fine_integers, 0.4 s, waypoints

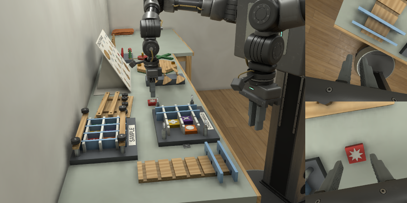R 479 -300 819, 0 0 -100, -34 -94 0, 57. L 440 310 923, 0 0 -100, -9 -100 0, 17. Base. Camera 982 857 1304, -37 -85 -39, -91 41 -4
47867,-30019,81915,-30945,5394,-24,5671,43982,30966,92319,-31373,1450,-3,1684,0,0,0

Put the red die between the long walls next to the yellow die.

47878,-29998,77890,-30944,5379,-41,5671,44009,30990,92312,-31375,1451,2,1684,5,0,1
